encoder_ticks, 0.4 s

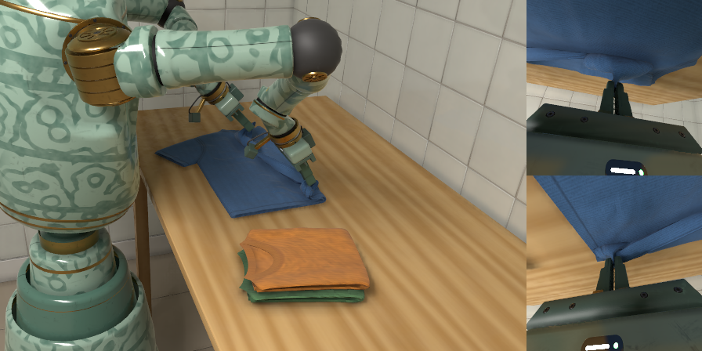R joints 112 23 -132 113 -149 65 -87, 516 -118 48, 50 1 -87, 1 100 1, 5. L joints 87 41 -110 132 53 -101 135, 467 152 68, 68 1 -74, -1 100 1, 4. Torso joints 287. Base. Camera -13 -1089 632, 35 81 -47, 93 -36 7
3317,2308,547,3335,352,2793,1055,5,3043,2518,799,3545,2650,897,3581,4,287,0,0,2048

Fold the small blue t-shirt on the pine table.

3301,2304,535,3346,281,2811,1094,6,3012,2508,765,3530,2577,898,3612,6,286,0,0,2048
